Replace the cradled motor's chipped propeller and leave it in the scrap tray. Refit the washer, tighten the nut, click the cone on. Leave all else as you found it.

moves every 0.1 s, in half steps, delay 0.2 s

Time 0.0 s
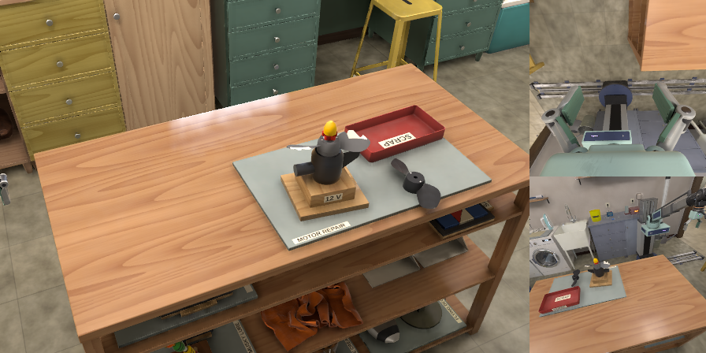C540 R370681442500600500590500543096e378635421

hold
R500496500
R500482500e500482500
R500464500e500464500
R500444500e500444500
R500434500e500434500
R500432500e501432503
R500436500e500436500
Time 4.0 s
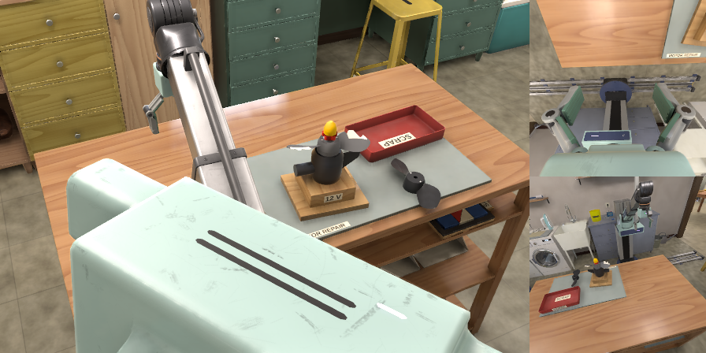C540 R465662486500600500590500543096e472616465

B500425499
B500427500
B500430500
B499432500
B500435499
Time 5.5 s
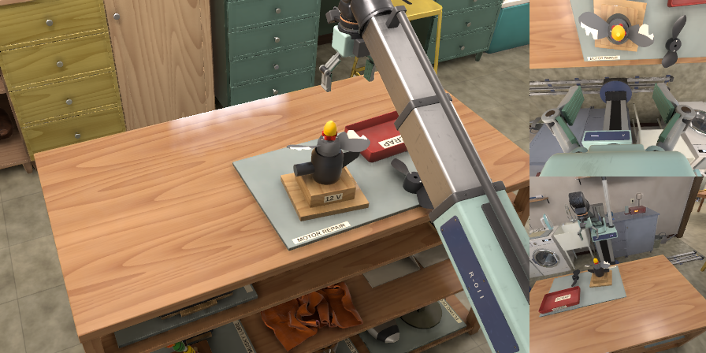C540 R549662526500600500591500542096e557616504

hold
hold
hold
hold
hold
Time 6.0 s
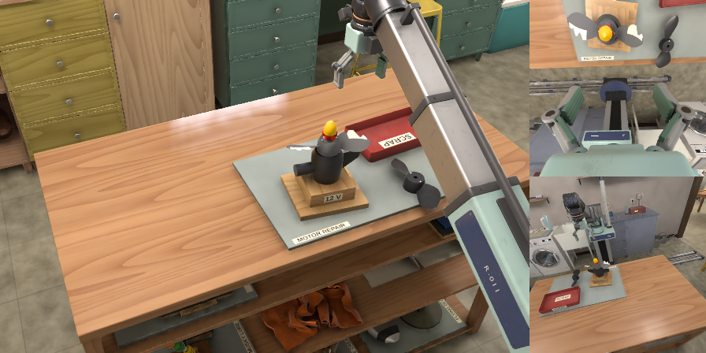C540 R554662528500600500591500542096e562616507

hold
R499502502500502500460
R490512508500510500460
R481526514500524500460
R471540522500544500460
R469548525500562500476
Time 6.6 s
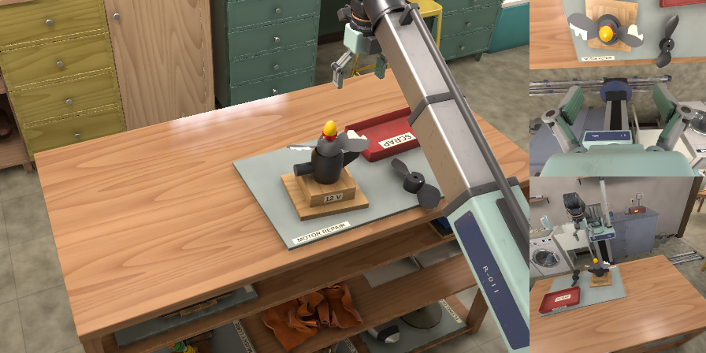C540 R554663528500600500591500541092e562616507

R466552526500572500500
R467556524500578500500
R471558522500580500500
R475560520500580500500
R482564517500580500500
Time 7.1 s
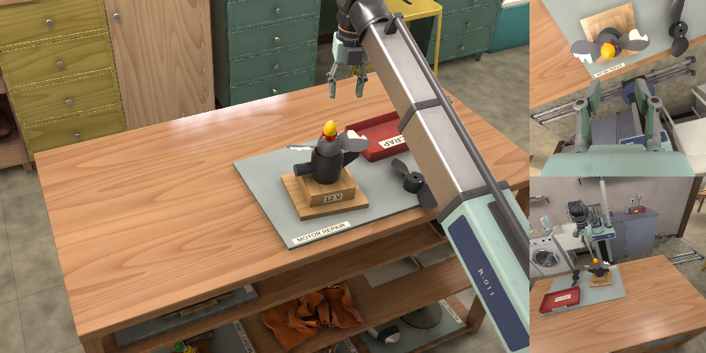C540 R548672533500600500600500501050e556625512

R485564512500576500500
R490562508500564500500
R493554503502548501500
R496538502502528501500
hold
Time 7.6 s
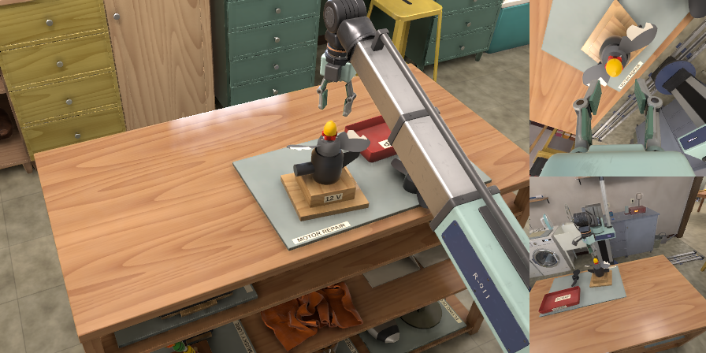C540 R544685536500600500586499449050e552636515

R500506500500504500500
hold
hold
hold
R499510502500506500500
R498520503500512500500
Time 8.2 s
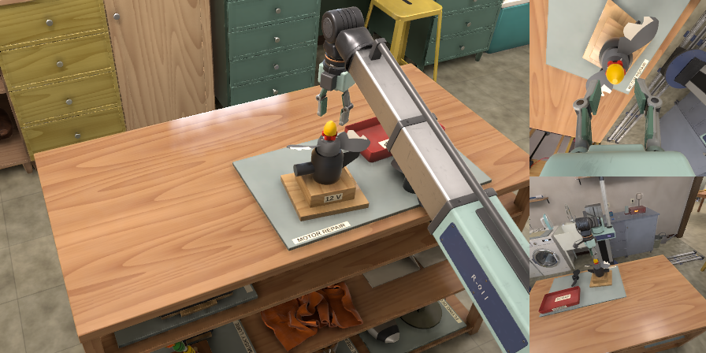C540 R543690537500600500579500438050e552640514

R498528506500524500500
R498530506500534500500
R499532504500540500500
R498532503500540500500
R499528502500534500500
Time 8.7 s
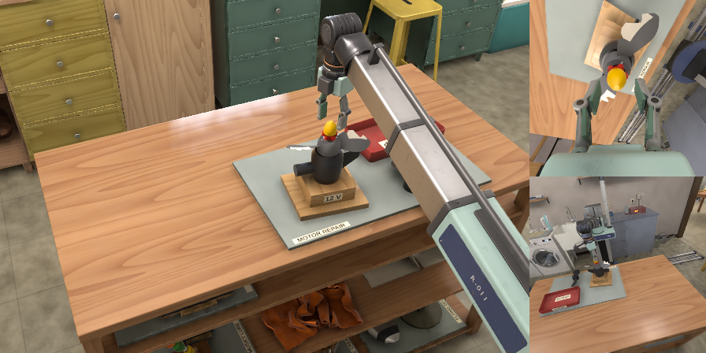C540 R543694537500600500569500428050e552644515

R499524502500526500500
R500518500500516500500
hold
hold
hold
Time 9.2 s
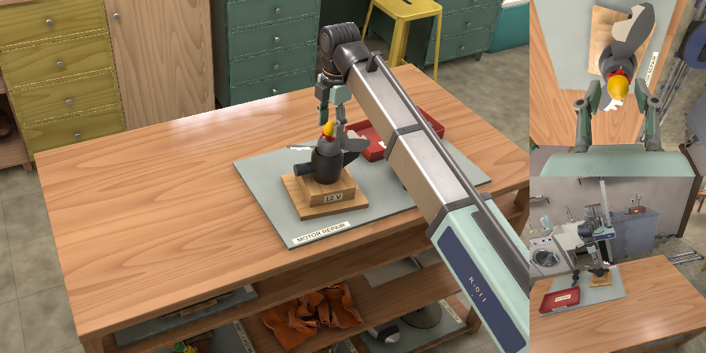C540 R543700538500600500553500415050e552648515

R500500500500500500460
R500500500500500500460
R500500500500500500460
R500500500500500500460
R500500500500500500469
hold
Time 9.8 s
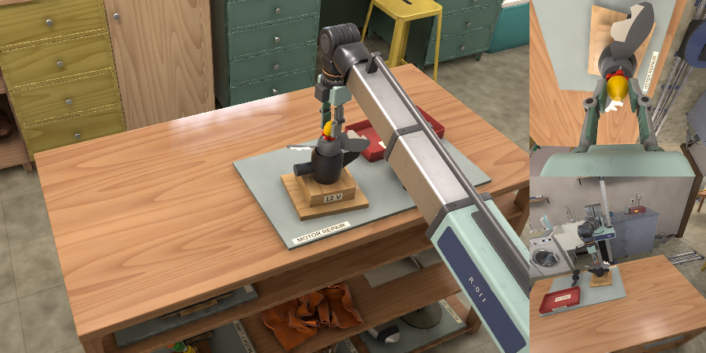C540 R543700538500600500553500415030e552649515

hold
R500492500
R500482500
R500470500
R498456496
R488442482502502501500
R474452464500504500500
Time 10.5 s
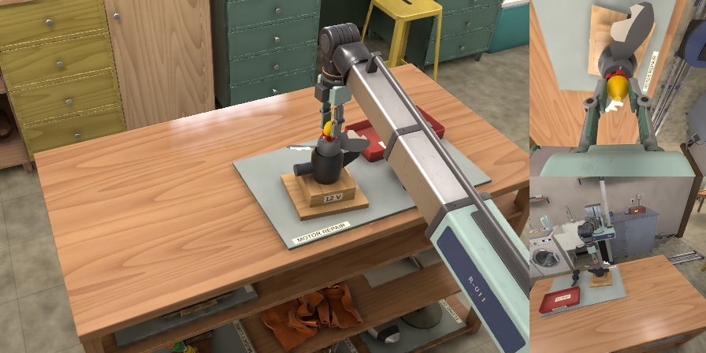C540 R543700538500600499553499415030e552649515

R455474437500506500500
R442490409500508500500
R434518397500508500500
R431540395500508500500
R437564403499508502500
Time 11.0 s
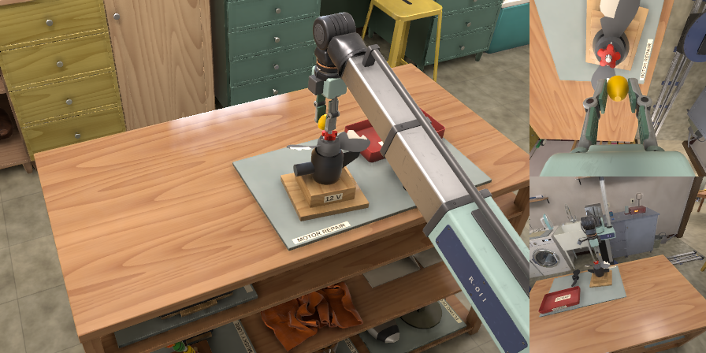C540 R537691529500600500550500414030e547641507

R443584415499510502500
R454604432499510502500
R462616444500510500500
R474626459500510500500
R483630472500510500500
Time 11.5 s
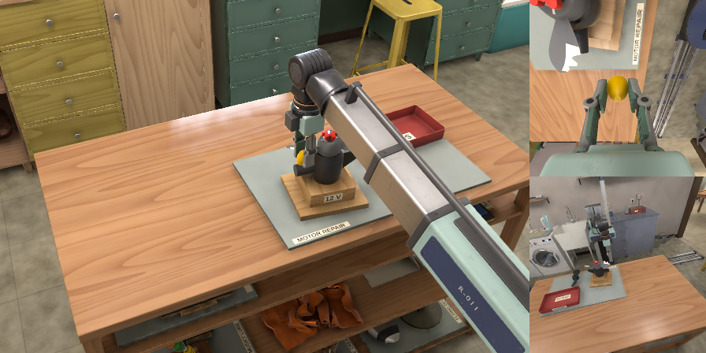C540 R524704510500600500545500410030e537653489

R489632483500508500500
R492634490500508500500
R496628495500508500500
R499618497
R501592498
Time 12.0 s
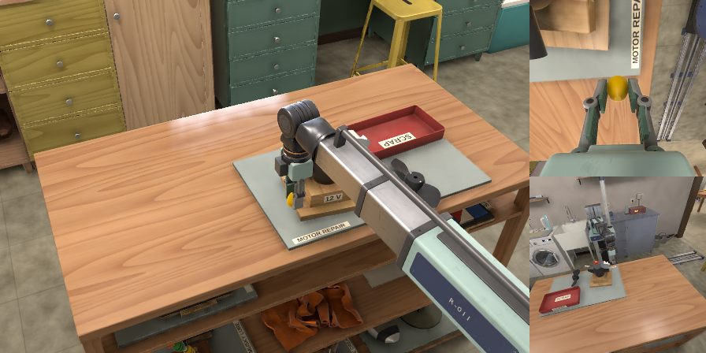C540 R521731503501600500539500408030e534676483

R500566500
R500540500
R500526500
hold
hold
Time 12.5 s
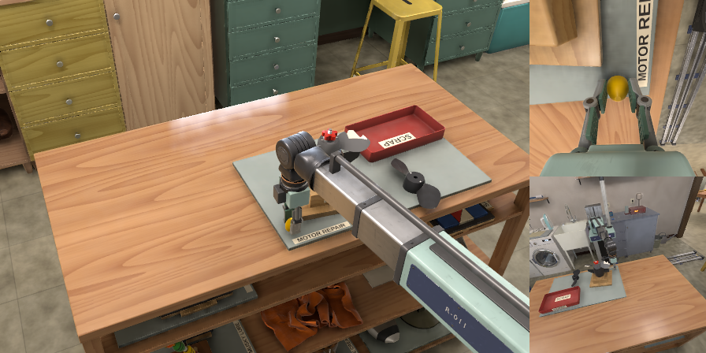C540 R520749503500600500536500407030e534692482

hold
R500502500500500500516
hold
hold
hold
R500494500
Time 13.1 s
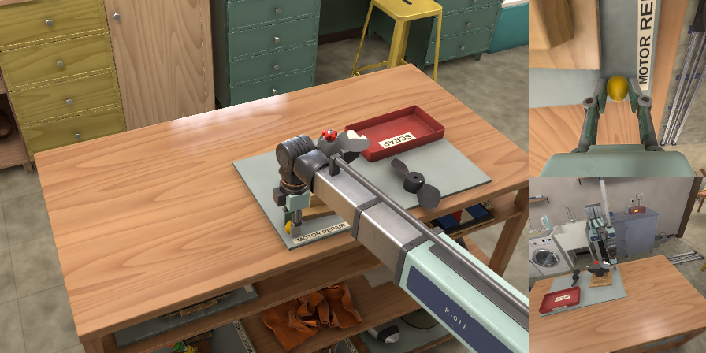C540 R520751503500600500536500407038e534694482

R500472500
R500444500500502500503
R500408500500508500500
R500380500500518500500
R502362504500536500500
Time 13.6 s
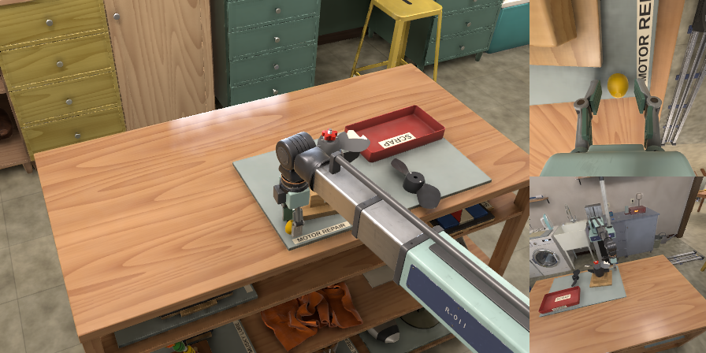C540 R520748503500600500536500407049e534691482

R504356508500554500500
R511356517500568500500
R515358524500574500500
R525364538500574500500
R535372552500574500500
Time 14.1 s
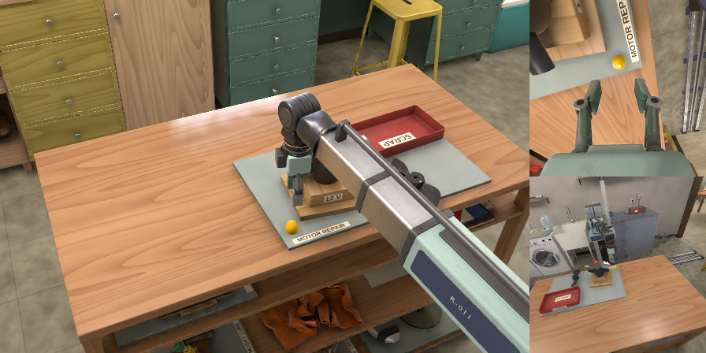C540 R521721504500600500511500401049e535668483

R549388571500576500500
R557406588500576500500
R567430602500576500500
R573456610500574500500
R569488605500572500500
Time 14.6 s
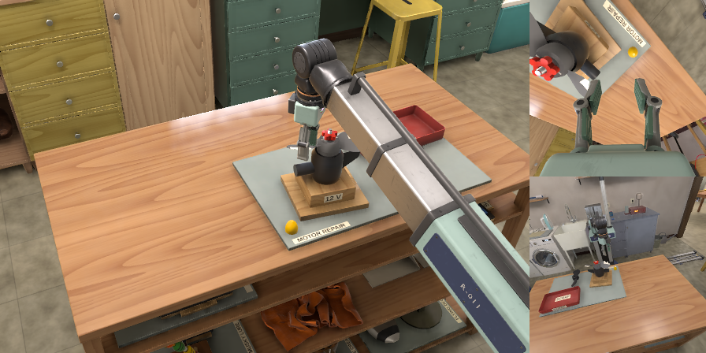C540 R528695515500600500459500409049e540645494

R561518593500568500500
R542552564500554500500
R525574538500536500500
R511572517
R504552505
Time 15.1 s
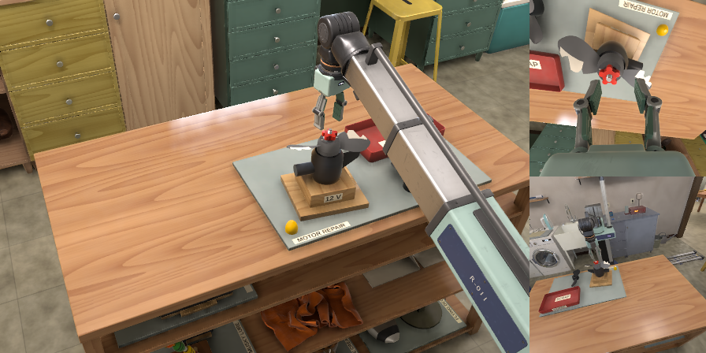C540 R541693536500600500420500440049e551643513

R502528501501502498500
hold
hold
hold
hold
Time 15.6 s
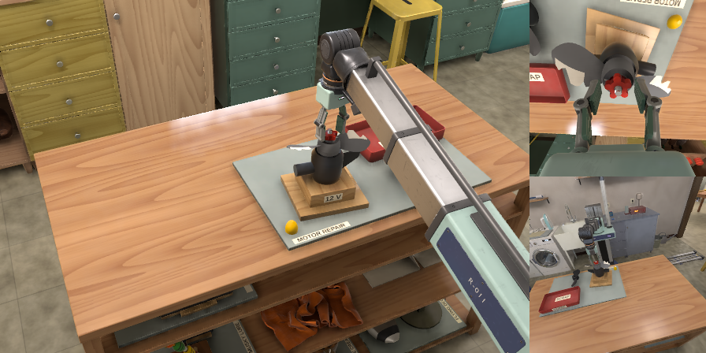C540 R543703538500600500415500447049e552652515

R500500500500490500460
R500500500500474500460
R500500500500436500460
R500500500500398500500
R502500501500368500463
R500500500500356500500
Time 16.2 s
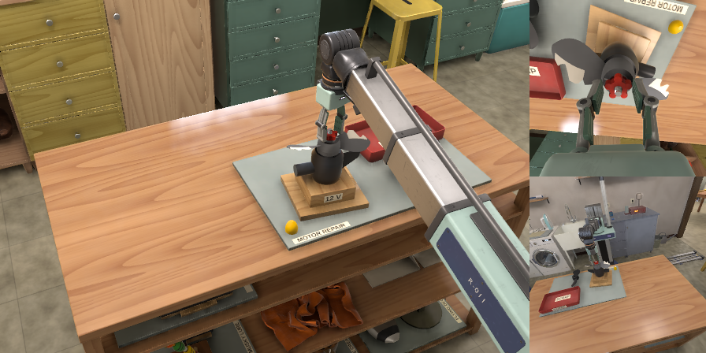C540 R543703538500600500423500436037e552652515

R499500502500352500500
R499500502500352500500
R499500502500352500500
R499500502500352500500
R499500502500352500500
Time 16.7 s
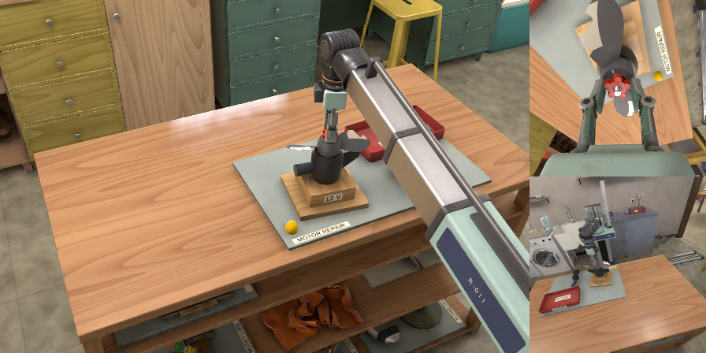C540 R543703537500600500510500400037e552652515

R499500502500352500500
R499500502500352500500
R499500502500352500500
R499500502500352500500
R497500501500352500500
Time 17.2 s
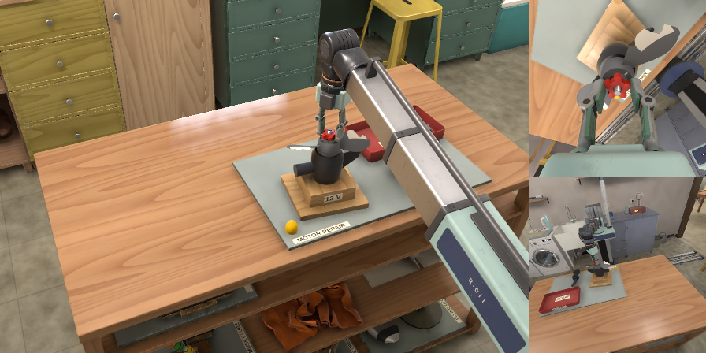C540 R543703538500600500591500459037e552652515

R498500499500354500500
R498500499500354500500
R498500499500352500500
R498500499500352500500
R498500499499352502500
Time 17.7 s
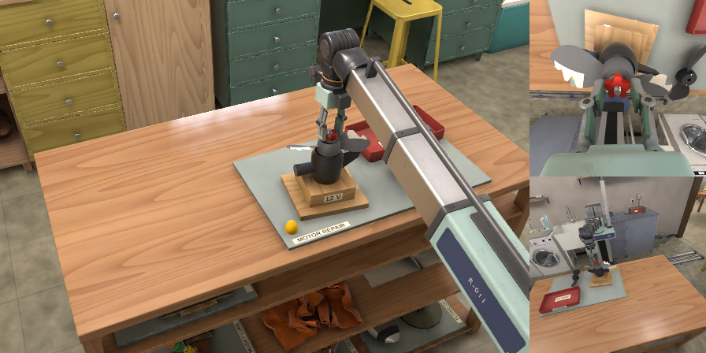C540 R543703538500600500581500558037e552652515

R498500499499352502500
R498500499500352500500
R500500500500352500500
R501500498500352500500
R501500498500352500500
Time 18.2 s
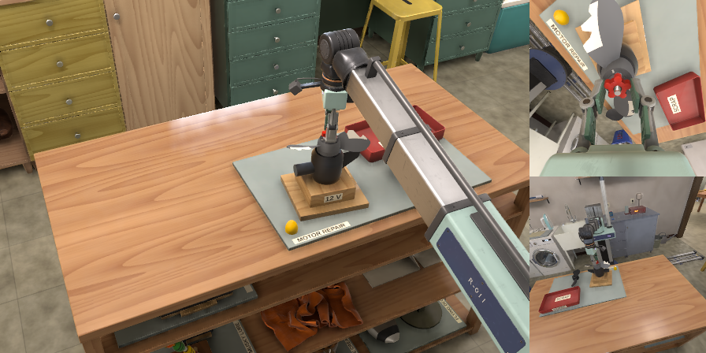C540 R543703538500600500490500600037e552652515

R501500498500354500500
R501500498500354500500
R500500500500352500500
R500500500500360500500
R500500500500398500500
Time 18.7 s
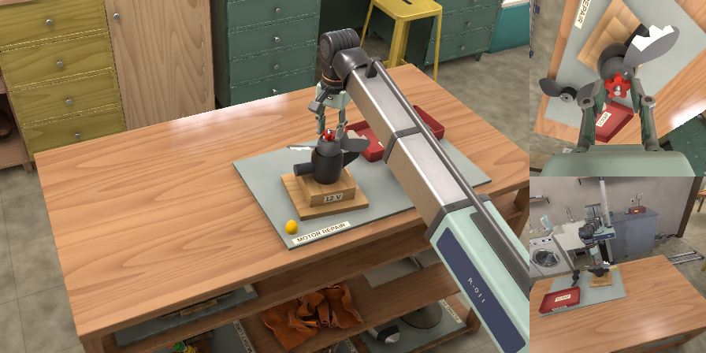C540 R543703538500600500409500542037e552652515

R500500500500444500500
hold
hold
hold
hold
